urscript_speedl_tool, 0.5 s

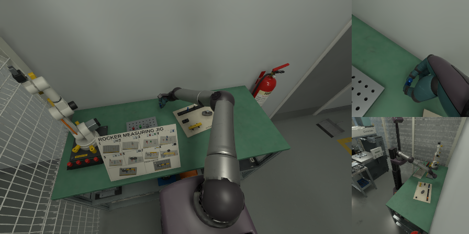R -110 821 726, -30 94 -14, -43 0 90, 2, tips 15 34 124, 16 58 125, 6 45 63, -10 43 56, -22 41 51. Base. Head -11 53. Camera 927, 0 80 60, 100 0 0

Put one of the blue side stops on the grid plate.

speedl(in_tool([0.147, -0.016, 0.053, 0.25, 0.00, -0.65]), a=5)
rq_move(255)
set_thumb([0.000, 0.000, 0.000])
set_index([0.000, 0.000, 0.000])
set_middle([0.000, 0.000, 0.000])
set_ring([0.000, 0.000, 0.000])
set_little([0.000, 0.000, 0.000])
set_base([0.000, 0.000, 0.000])
set_head([0.00, 0.00])
